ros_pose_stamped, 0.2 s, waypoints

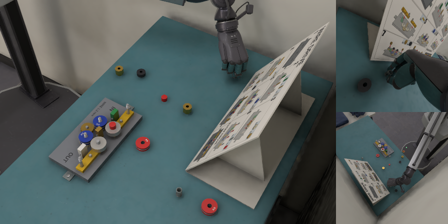R 797 371 22, 0 0 -100, 86 -51 0, 6, tips 15 36 122, 23 62 122, 6 53 122, -8 30 72, -17 31 64. Base. Camera 1211 -422 890, -41 48 -77, 75 66 1
pose: {position: {x: 0.7968, y: 0.3709, z: 0.0222}, orientation: {x: -0.868, y: -0.497, z: -0.002, w: 0.001}}
gripper: {position: 0.0060}
thumb: {thumb_x: 0.0147, thumb_y: 0.0363, thumb_z: 0.1217}
index: {index_x: 0.0235, index_y: 0.0617, index_z: 0.1223}
middle: {middle_x: 0.0058, middle_y: 0.0529, middle_z: 0.1217}
ring: {ring_x: -0.0082, ring_y: 0.0296, ring_z: 0.0723}
little: {little_x: -0.0169, little_y: 0.0309, little_z: 0.0636}
base: {forward: 0.0000, left: 0.0000, turn_left: 0.000}

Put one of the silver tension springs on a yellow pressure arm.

pose: {position: {x: 0.7932, y: 0.3625, z: 0.0348}, orientation: {x: -0.868, y: -0.497, z: -0.003, w: 0.001}}
gripper: {position: 0.0000}
thumb: {thumb_x: 0.0158, thumb_y: 0.0404, thumb_z: 0.1205}
index: {index_x: 0.0229, index_y: 0.0585, index_z: 0.1215}
middle: {middle_x: 0.0058, middle_y: 0.0531, middle_z: 0.1217}
ring: {ring_x: -0.0082, ring_y: 0.0290, ring_z: 0.0693}
little: {little_x: -0.0169, little_y: 0.0309, little_z: 0.0626}
base: {forward: 0.0000, left: 0.0002, turn_left: 0.000}
